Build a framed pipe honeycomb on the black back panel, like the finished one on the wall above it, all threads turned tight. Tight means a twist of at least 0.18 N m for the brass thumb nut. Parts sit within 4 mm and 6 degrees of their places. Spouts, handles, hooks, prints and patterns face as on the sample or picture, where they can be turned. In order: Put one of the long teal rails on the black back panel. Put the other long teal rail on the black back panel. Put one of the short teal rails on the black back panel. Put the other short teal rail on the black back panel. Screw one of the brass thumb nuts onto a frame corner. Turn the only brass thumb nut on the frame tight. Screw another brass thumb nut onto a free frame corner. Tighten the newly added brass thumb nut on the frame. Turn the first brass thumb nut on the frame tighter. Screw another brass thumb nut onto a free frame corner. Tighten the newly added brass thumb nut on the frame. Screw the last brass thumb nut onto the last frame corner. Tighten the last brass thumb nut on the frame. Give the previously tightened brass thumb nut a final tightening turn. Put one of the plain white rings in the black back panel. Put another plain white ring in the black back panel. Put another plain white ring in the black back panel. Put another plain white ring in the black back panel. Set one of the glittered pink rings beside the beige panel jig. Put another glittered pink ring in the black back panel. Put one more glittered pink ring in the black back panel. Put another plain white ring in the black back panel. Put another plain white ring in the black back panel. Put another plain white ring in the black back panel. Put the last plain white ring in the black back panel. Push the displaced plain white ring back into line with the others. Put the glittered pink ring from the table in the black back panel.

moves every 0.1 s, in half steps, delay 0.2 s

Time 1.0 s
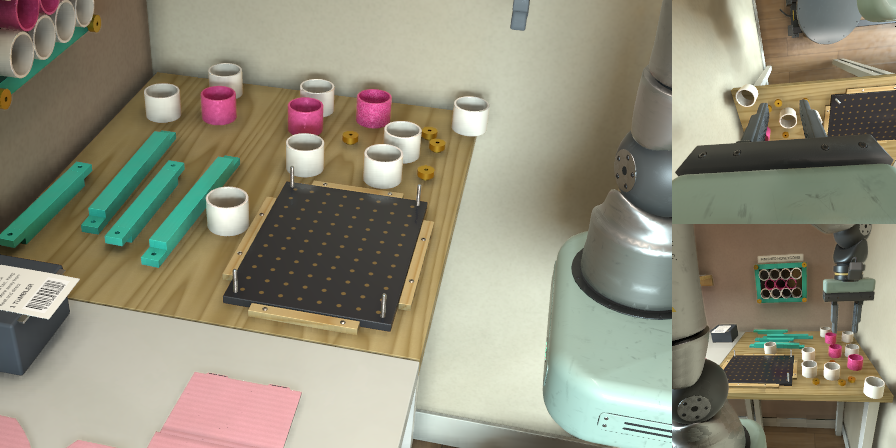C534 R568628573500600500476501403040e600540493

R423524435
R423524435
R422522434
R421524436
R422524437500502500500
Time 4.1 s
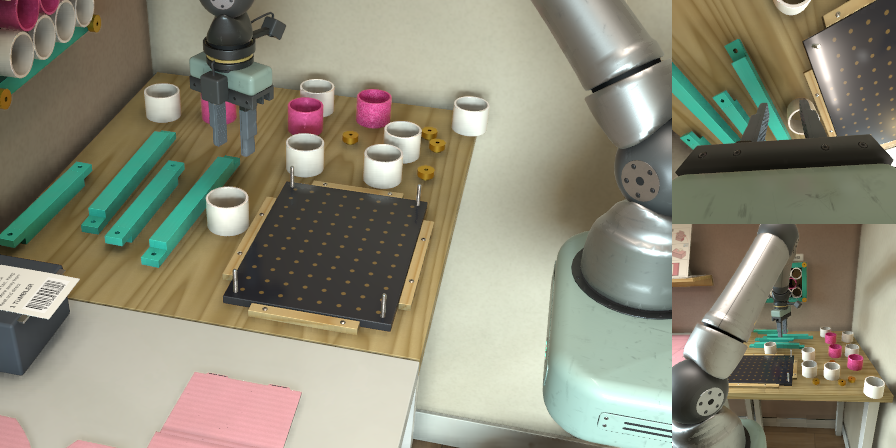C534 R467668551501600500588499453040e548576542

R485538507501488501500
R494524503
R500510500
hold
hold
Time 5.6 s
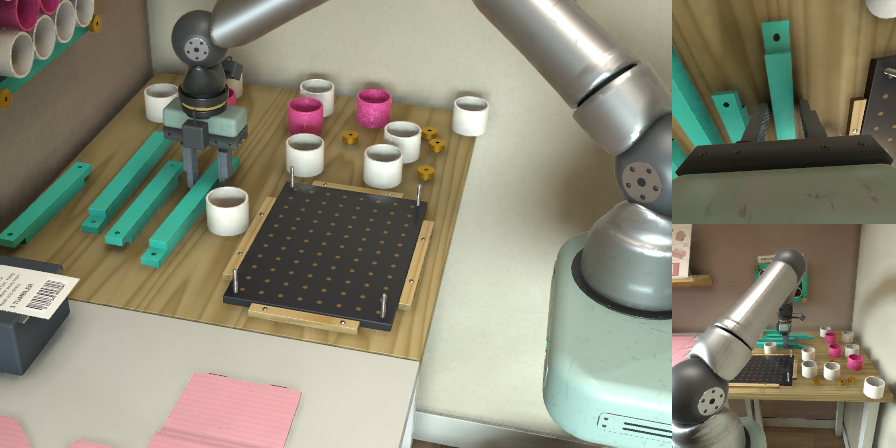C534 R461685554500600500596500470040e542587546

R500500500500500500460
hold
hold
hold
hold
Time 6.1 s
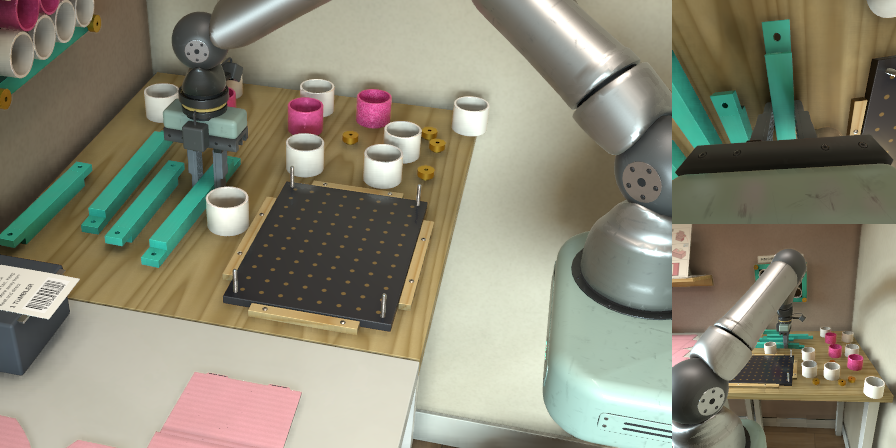C534 R461685554500600500596500470024e541587546

hold
R500486500
R500470500
R500446500
R504432498
R522438491
R542458482500498500500
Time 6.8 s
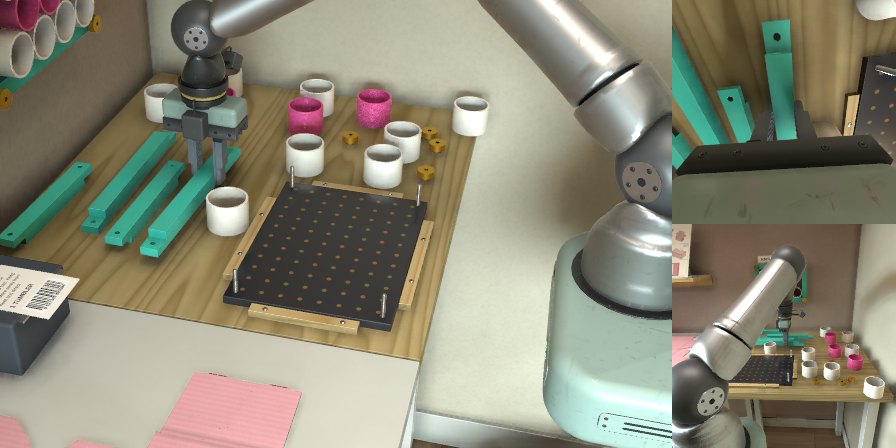C534 R461677554500600500596500470024e544582544

R567478473
R585494465e562442493
R595500461499498499500
R595500461499496499500
R594498459
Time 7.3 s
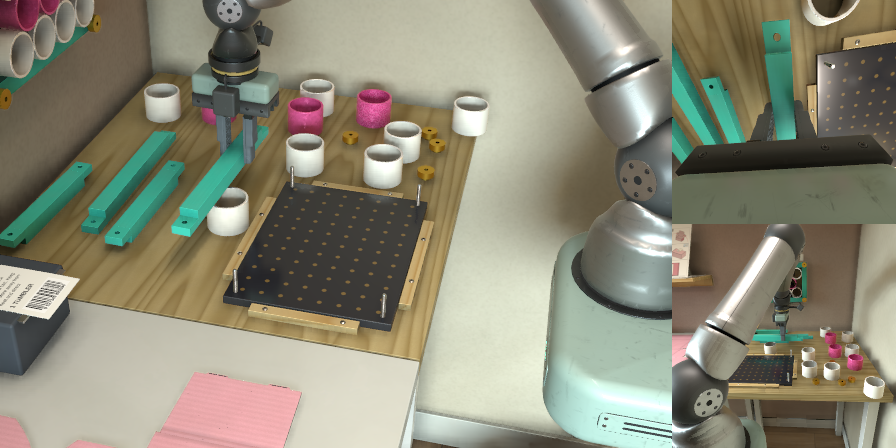C534 R477669547499600500596501471024e559567541

R595498461499498499500
R595500461
R595500461500498500500
R594500459500496500500
R592498461
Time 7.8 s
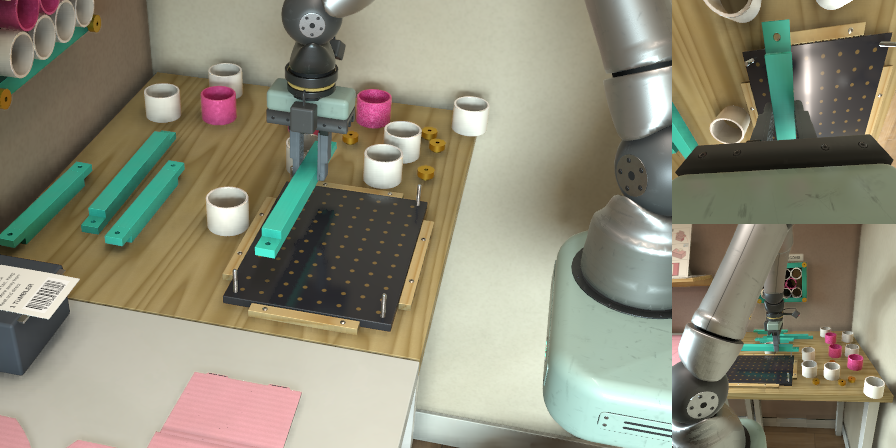C534 R504669536500600500596500474024e576553531

R587500464499498499500
R581502467
R564504473
R548508479
R528510488499498499500
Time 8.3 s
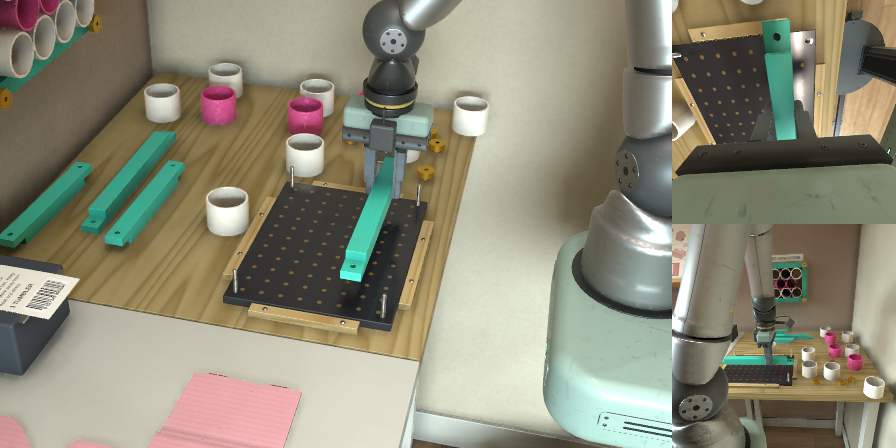C534 R527670526500600500597500476024e588544515

R513510495
R501510499
R500508500
hold
hold
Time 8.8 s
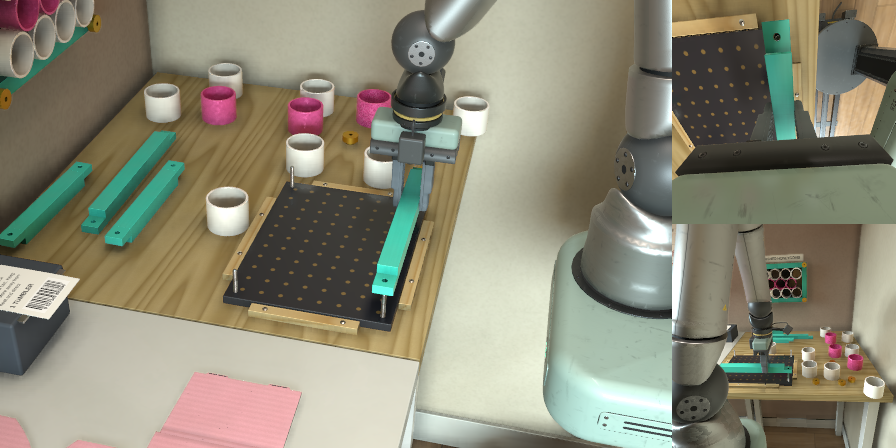C534 R532672524500600500597500476024e588544514

hold
R500502500
R499506499
R500510497
R500512497
R501512499
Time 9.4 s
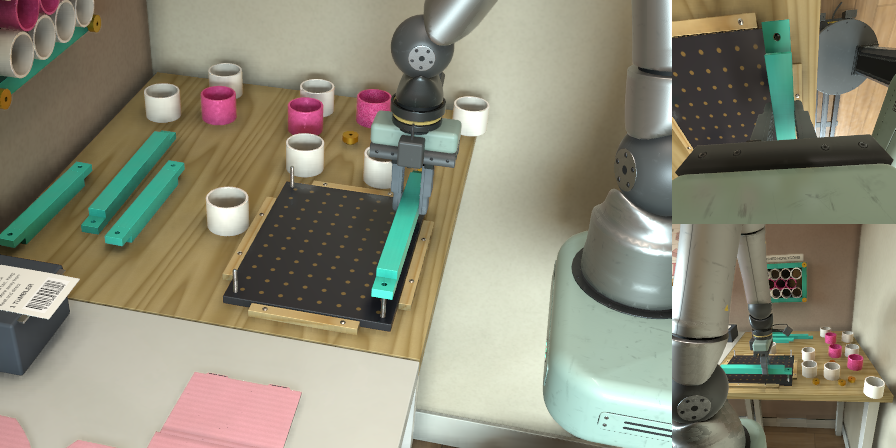C534 R533674524500600500597500476024e588544516

R500510500
R500510500e499506516
R500512500
R500512500
R500510500
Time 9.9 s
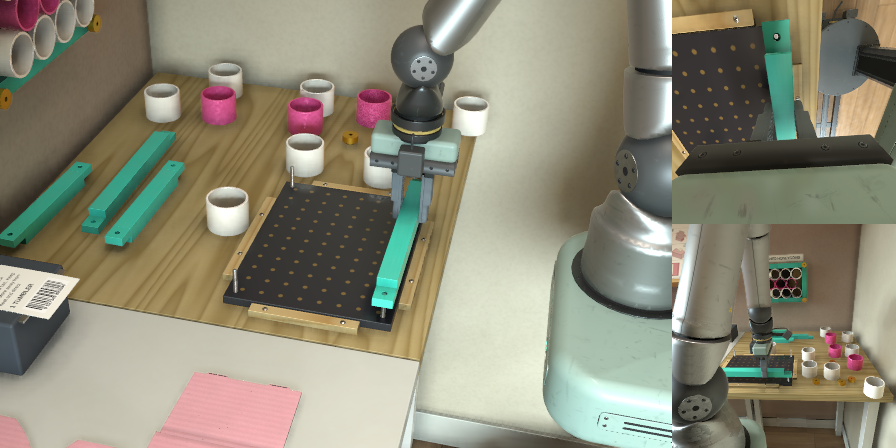C534 R533677524500600500597500476024e586546519

R500510500
R500510500
R500512500
R500512500
R500510500
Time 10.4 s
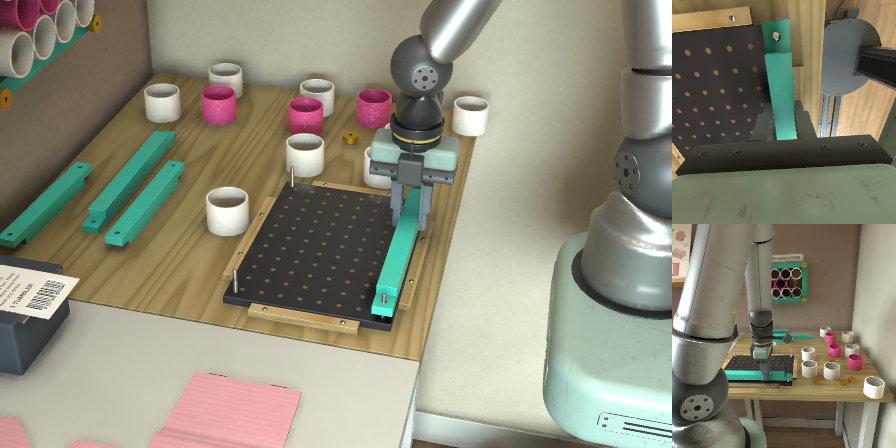C534 R533680524500600500597500476024e584547522

R500510500
R500508500
R500504500
hold
hold
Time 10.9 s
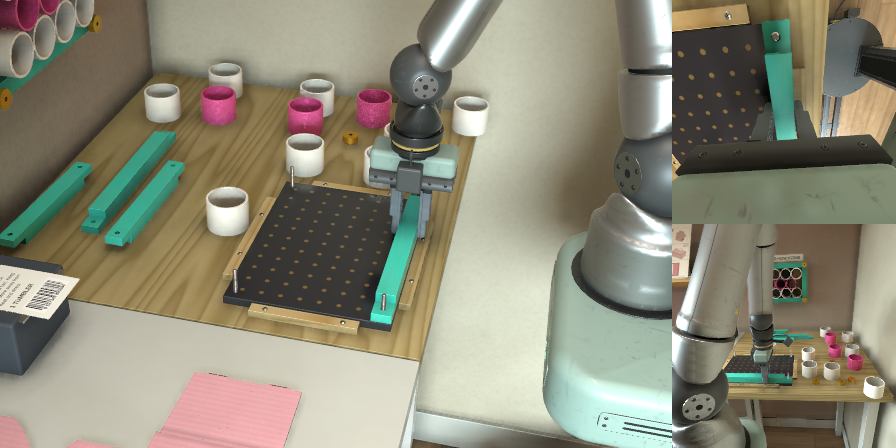C534 R533682524500600500597500476024e582548524

R500500500500500500515
hold
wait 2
R500494500
R500480500
R499462501
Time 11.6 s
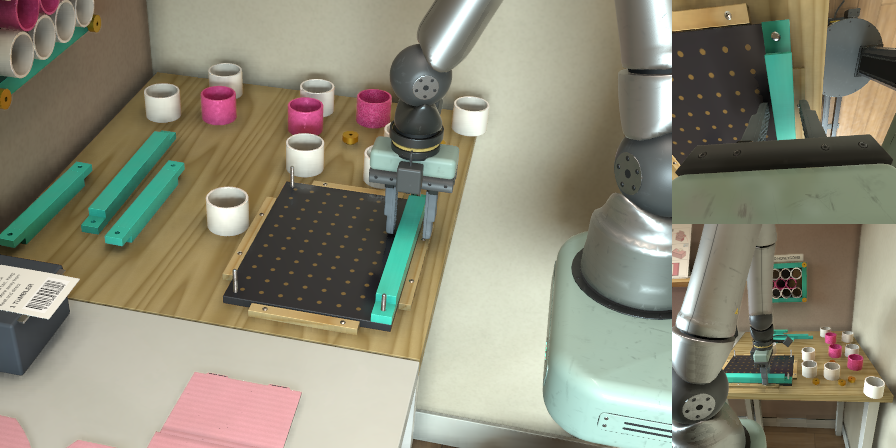C534 R533682524500600500597500476039e582548523

R494442503
R478442512
R453462524
R426484537499500501500
R413496545500500503500
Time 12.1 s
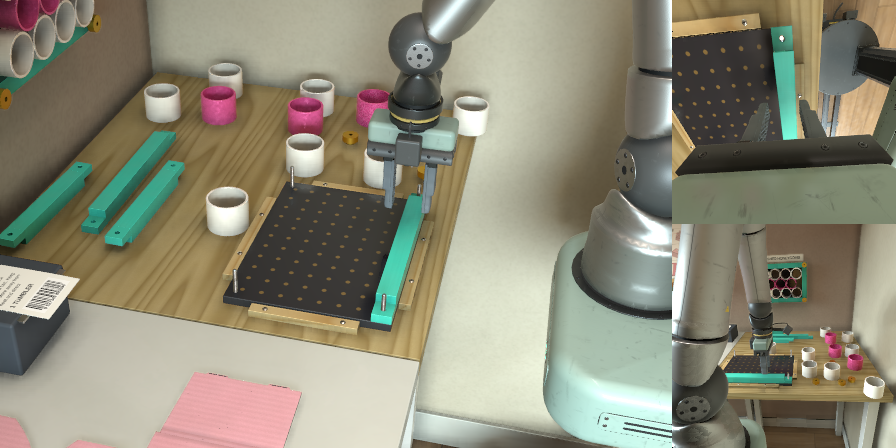C534 R529670526500600500597500476039e588545517

R406500549
R402500551
R402500551501500501500
R404500549502500504500e446548551
R405502548e447550547
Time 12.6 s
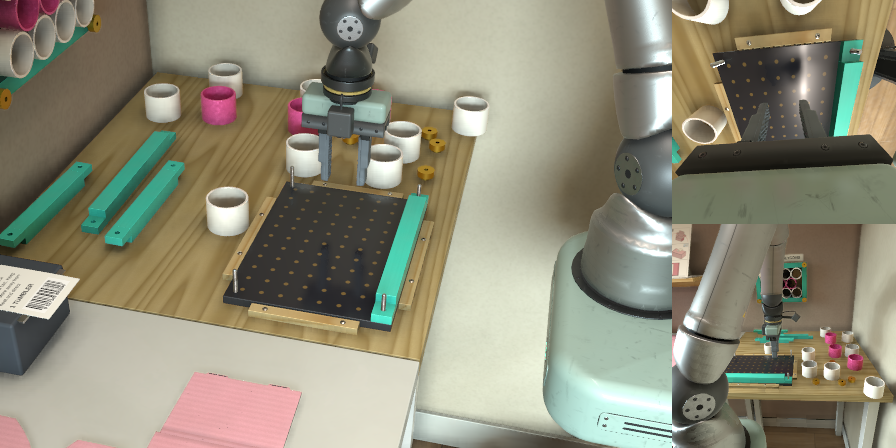C534 R502669540499600500597501476039e574555534

R405502548e442552538
R404500549503502503500e440554531
R404500549
R404500549502500504500
R402500548
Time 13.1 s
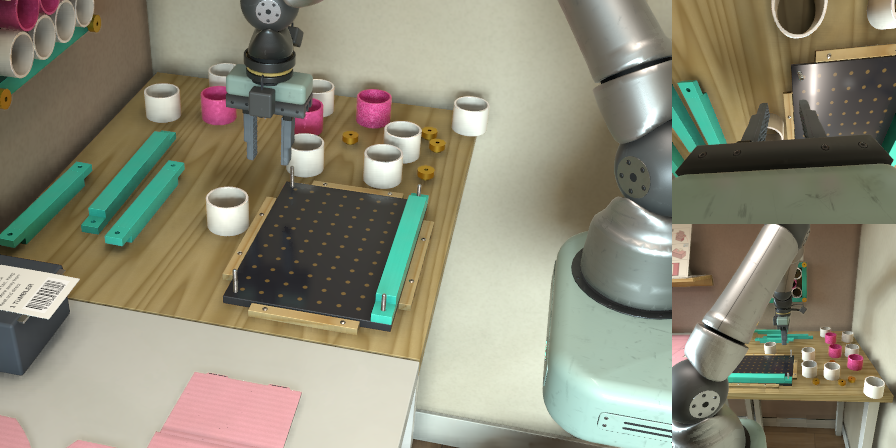C534 R478669552497600501597503476039e558570545

R404500549
R402500551
R405502548502500504500
R412504543
R423512540
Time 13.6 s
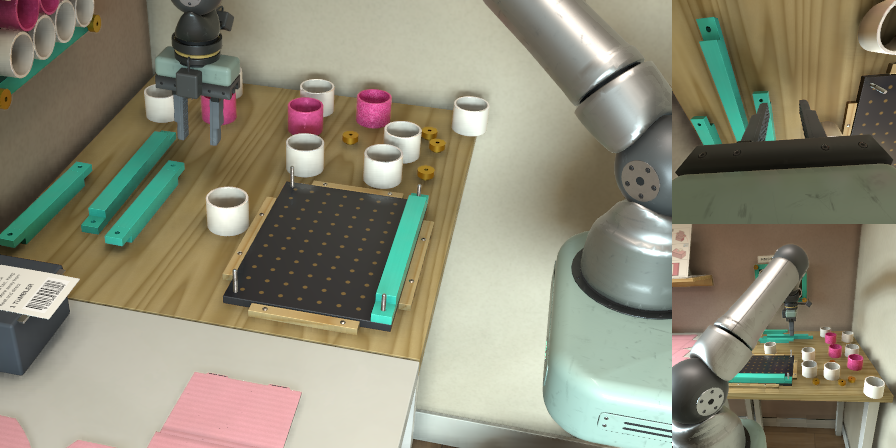C534 R452669565496600501597504476039e538592546

R443528528
R461536518
R479530510
R493522504
hold
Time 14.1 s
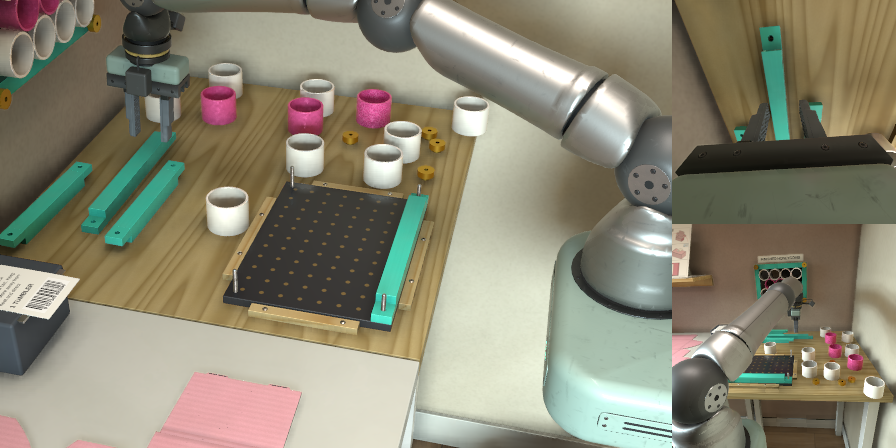C534 R436675573495600501597505476039e523615540

hold
R497500500
hold
hold
R497508497502500504500
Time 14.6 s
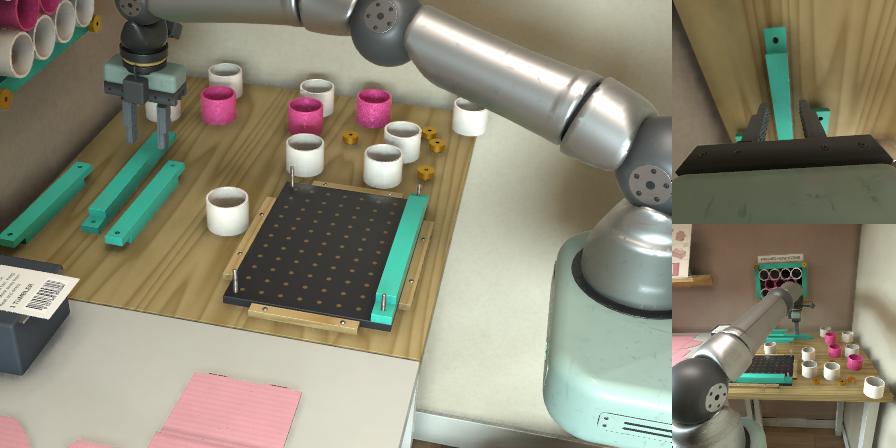C534 R435677574494600501597506476039e523615540

R494518497
R497524500500500503500
R497530500
R499524501
R497518500
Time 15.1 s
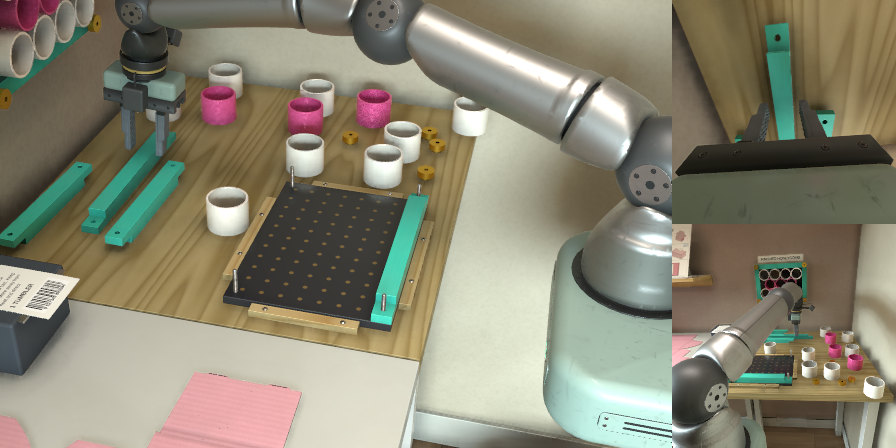C534 R434681573492600502597508476039e524615541

hold
R500502500
R500500500500500500461
hold
hold
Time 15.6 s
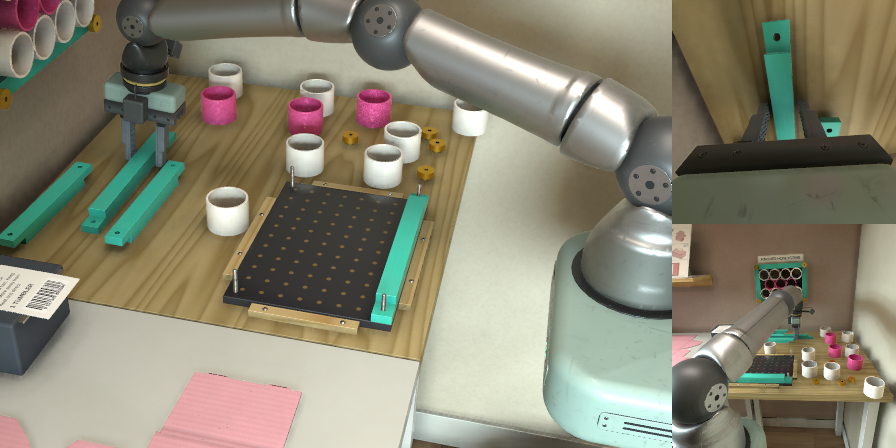C534 R434685573492600502597508476030e523617541

hold
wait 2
R500486500
R500466500
R503440497
R508428494
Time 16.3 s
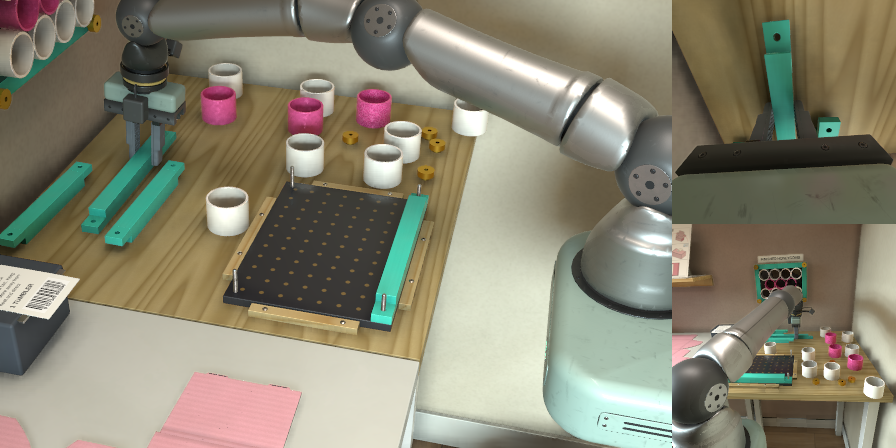C534 R434683573492600502597508476025e523615541

R528440479
R551464463499500499500e559404531
R574482449498500496500e573400528
R586494438498500496500
R592500433498498496500
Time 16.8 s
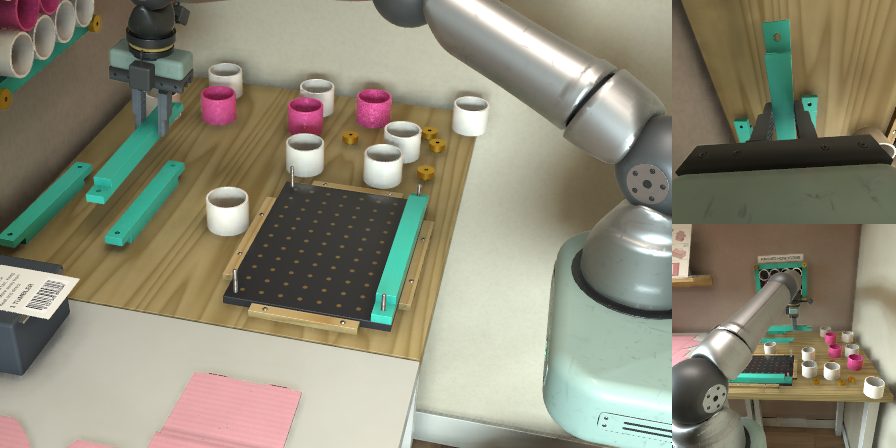C534 R442669568493600502597508476025e535594545

R593500431497498494500
R592502433497500494500
R592500433497500494500
R589500435
R582500440498500496500e549452480
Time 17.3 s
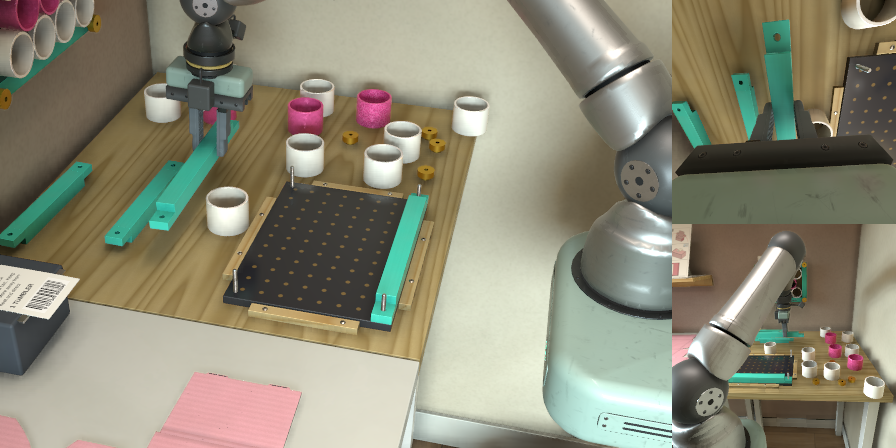C534 R470669548497600501597503476025e553572542

R569504450498500496500e538464483
R553508462498500496500
R532510475
R514512488
R503512497
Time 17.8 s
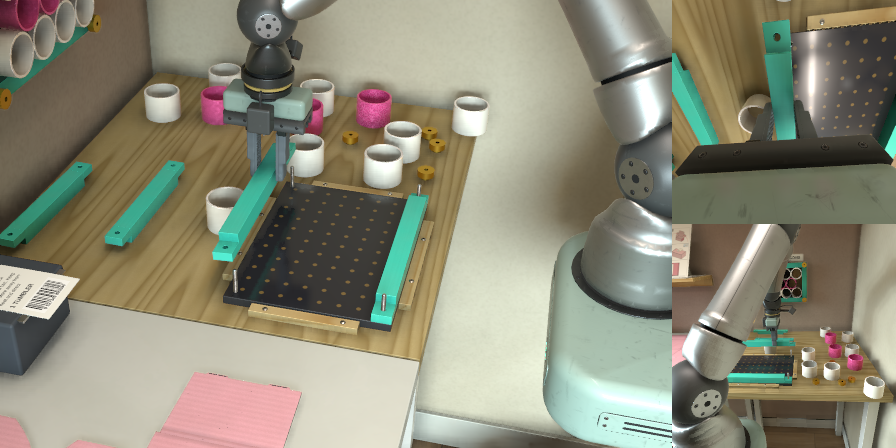C534 R486670536499600501597501476025e562562537

R501508499
hold
hold
hold
R499502501
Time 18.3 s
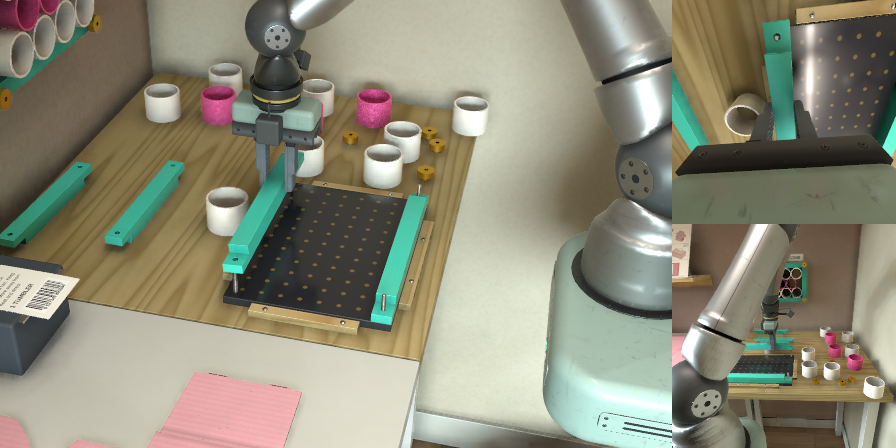C534 R487672535500600500597500476025e562562537

R499508499
R499510499
R500510500
R500512500
R499512499
R499512499
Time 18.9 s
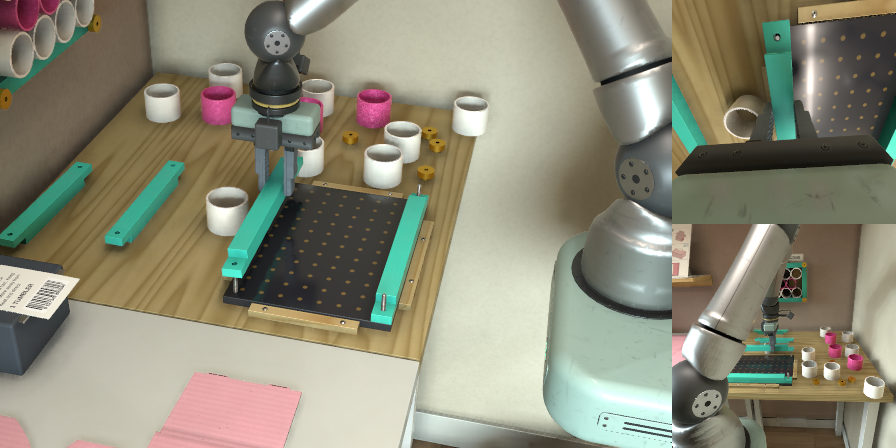C534 R487675535500600500597501476025e560563538

R500510500
R500510500
R500510500
R500512500
R500512500
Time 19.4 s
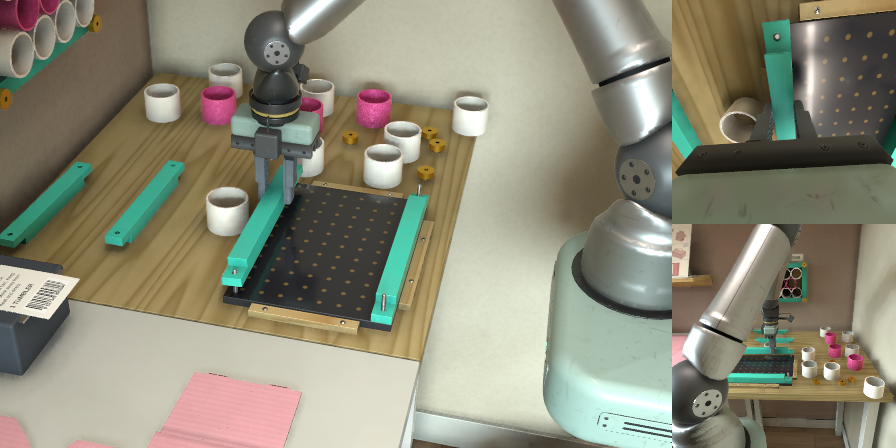C534 R486678535500600500597500476025e559565538

R500512500
R500510500
R500510500
R500510500
R500508500
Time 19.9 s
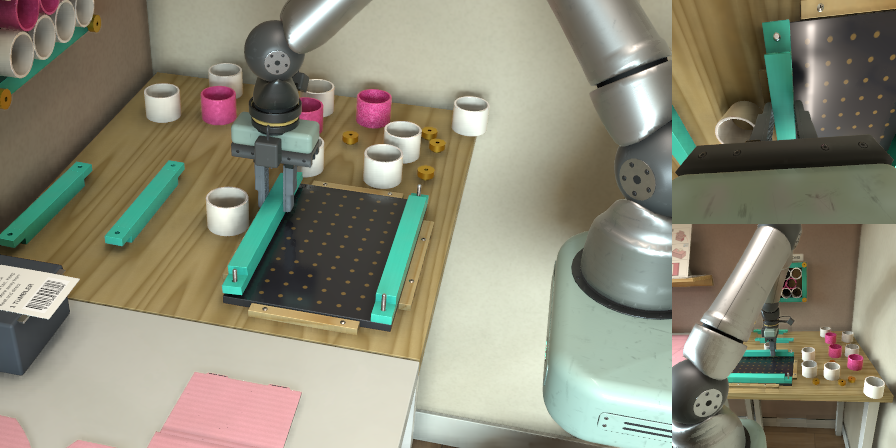C534 R486681535500600500597500476025e558566539

hold
hold
R500502500500500500514
hold
hold
hold
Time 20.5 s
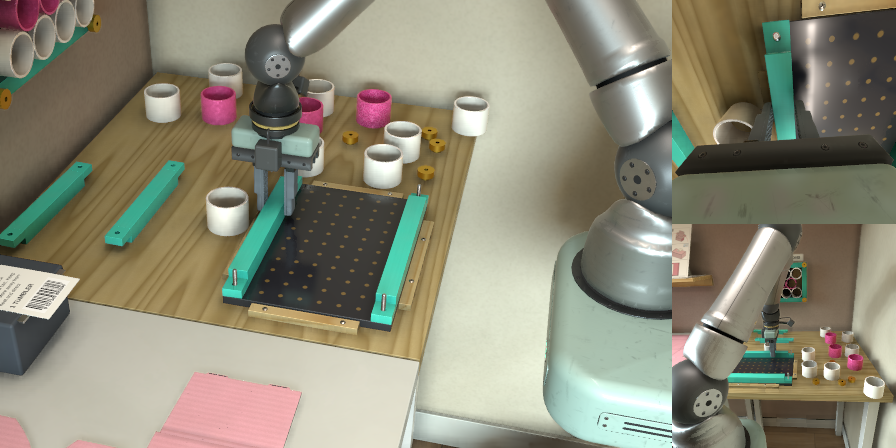C534 R486682535499600500597501476039e557567539

R500498500
R500486500
R499468501
R496450502
R485442505
R459456508
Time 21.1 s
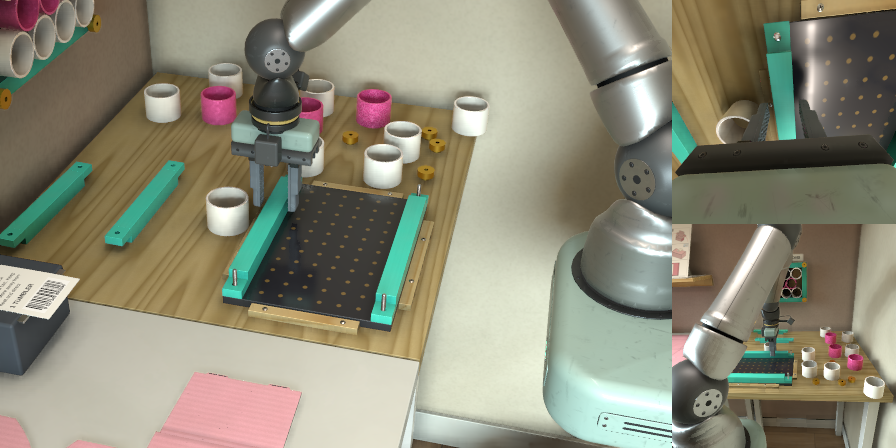C534 R486677535499600500597501476039e560564538

R432478513
R410494516
R401500520500502500500
R399502520e428568509
R399502520500502500500
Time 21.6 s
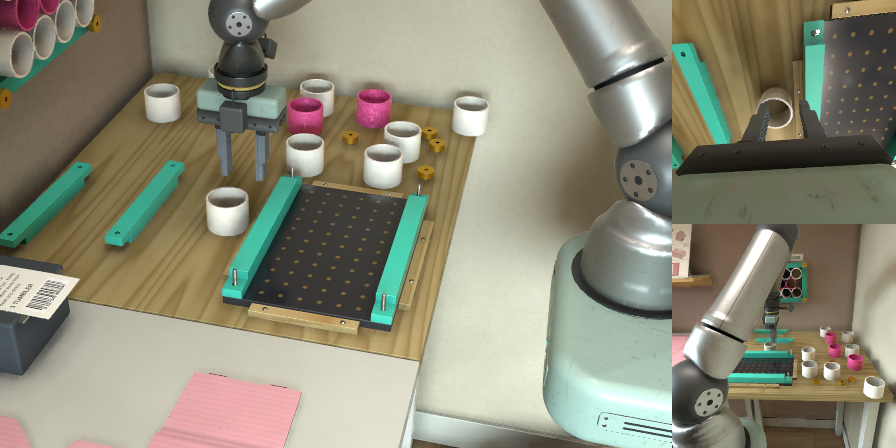C534 R467669539500600500597500476039e549572539

R404508519
R414516515501502501500
R438530513
R463538509
R482532505
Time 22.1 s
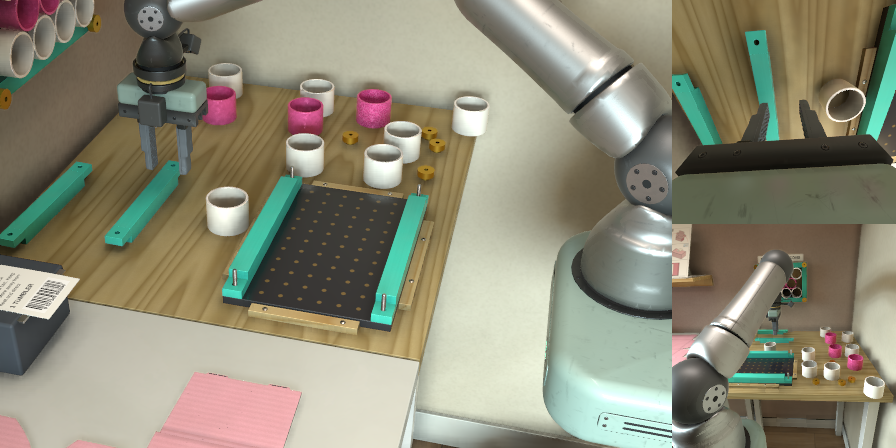C534 R445671543500600499597500474039e531592537

R493522499
hold
hold
hold
hold
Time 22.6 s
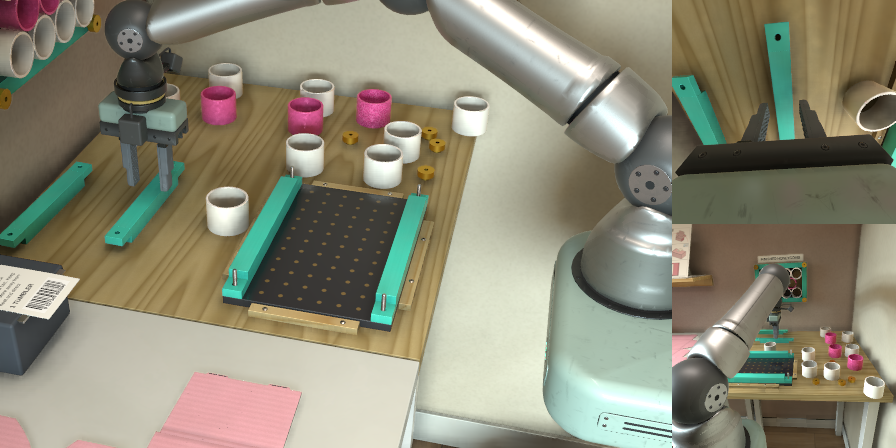C534 R441678544500600500597500474039e528596537

R500510500
R500522500
R500528500
R500528500
R500524500
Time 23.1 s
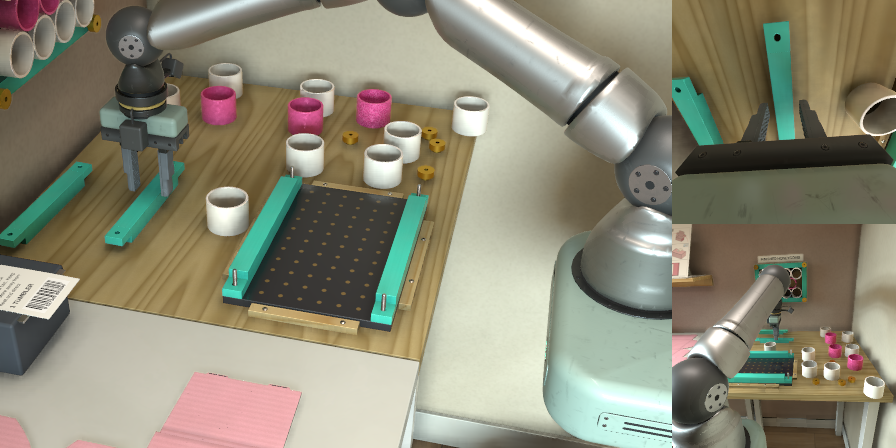C534 R441681544500600500597500474039e528597537

R500518500
hold
hold
R500500500500502500461
hold
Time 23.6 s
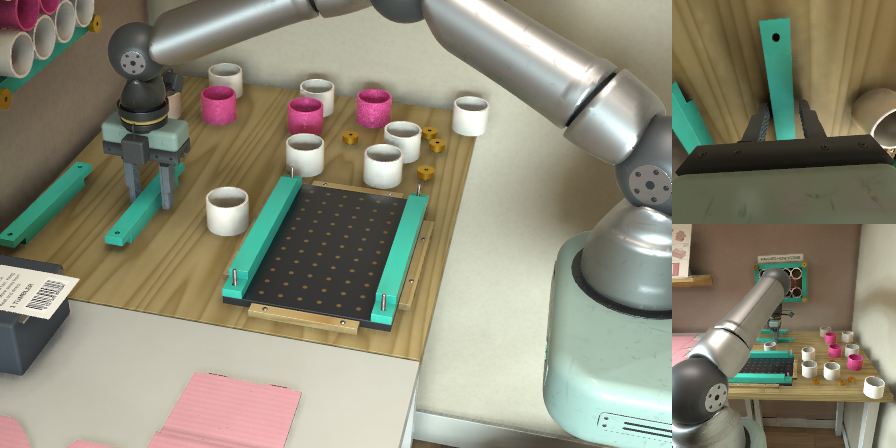C534 R441685544500600500597500474039e527599537

hold
hold
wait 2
R500484500
R500466500
R501442499
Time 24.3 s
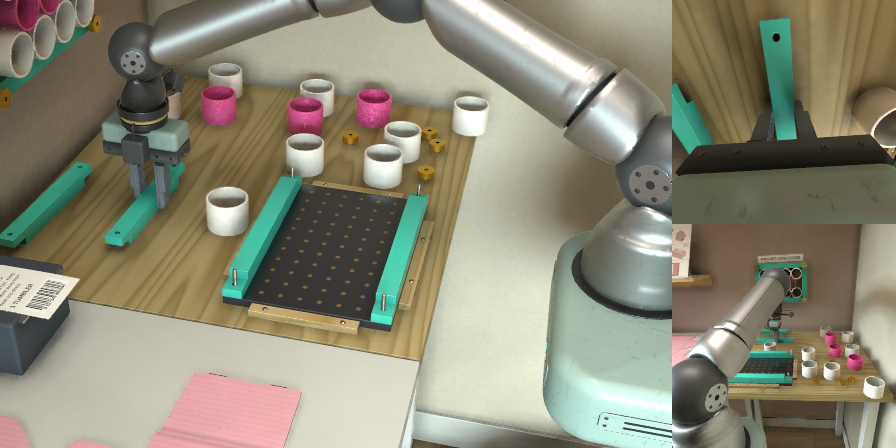C534 R441684544500600500596500473024e527598537

R506430494500504500500
R523440478500516500500e527452498
R543464458499530499500
R561484439499544499500
R573494429501554499500
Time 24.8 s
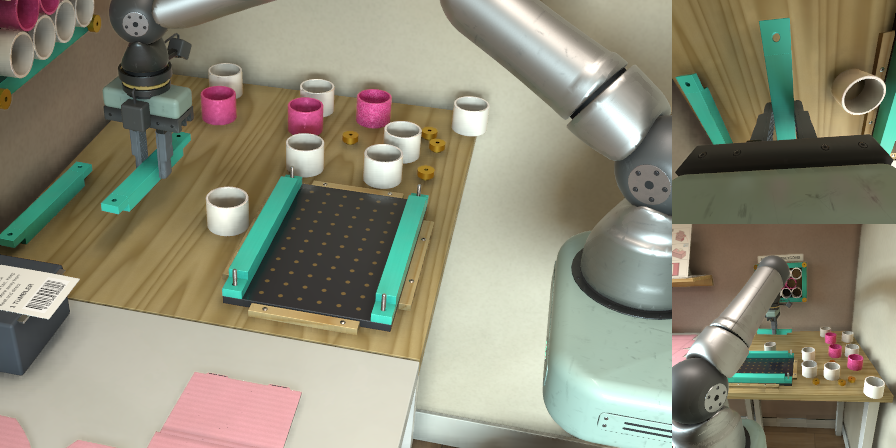C534 R448670537499600500591500458024e533587536

R580498424501556499500
R579500423499556499500
R579500423499558499500
R579500423500558500500
R579500423500558500500
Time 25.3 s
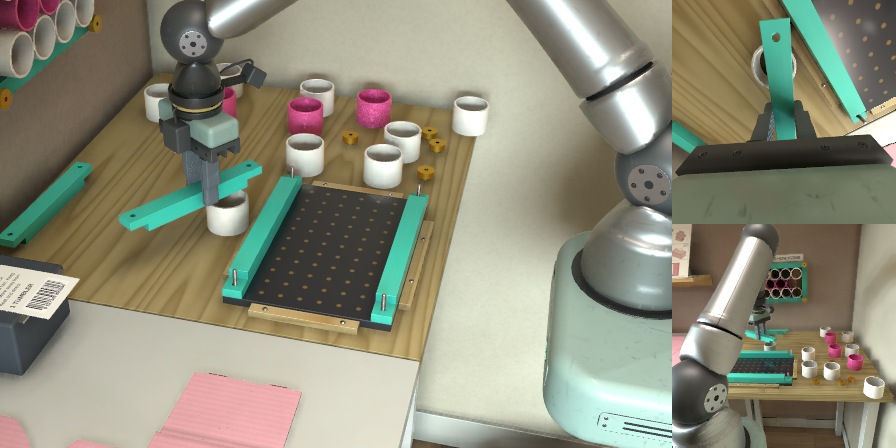C534 R467669519500600500560500420024e546566525

R579498423499558499500
R579498423499556499500
R579500423500556500500
R576502426500556500500
R570504432499552499500
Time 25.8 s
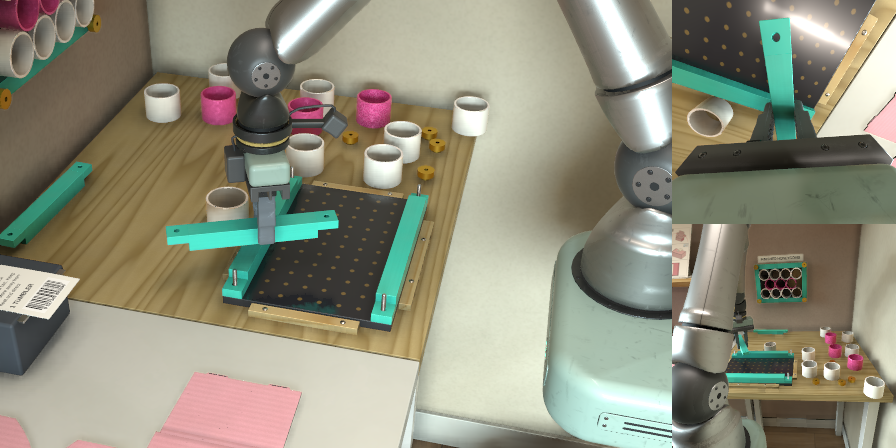C534 R489669497499600500510501401024e557553509

R557512446499540499500
R540522461499528499500
R519524480500516500500
R507520493500506500500
R501512499
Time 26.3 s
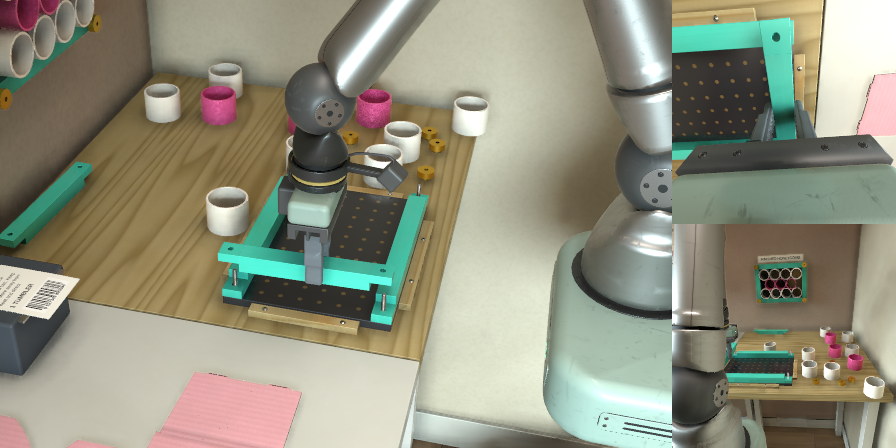C534 R502674484500600500477500403024e562549500

R500508500
Re495504509
hold
hold
hold
